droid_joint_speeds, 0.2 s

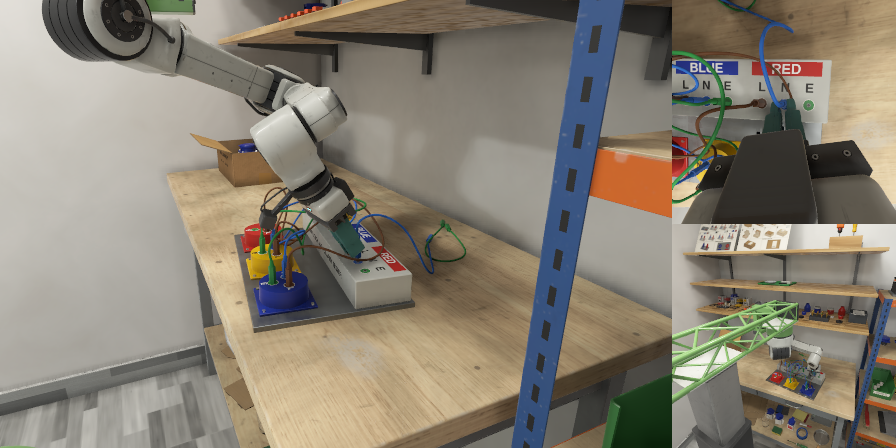R joints -41 73 107 134 -35 -99 -105, 681 -96 95, 52 11 -85, 20 -98 0, 9. Torso joints 553. Base. Camera 460 -775 387, 26 91 -33, 96 -28 -1

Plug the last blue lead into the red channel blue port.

[-0.01, -0.06, 0.11, -0.08, 0.11, 0.07, 0.01, 1.00, 0.000, 0.000, 0.000, 0.00]
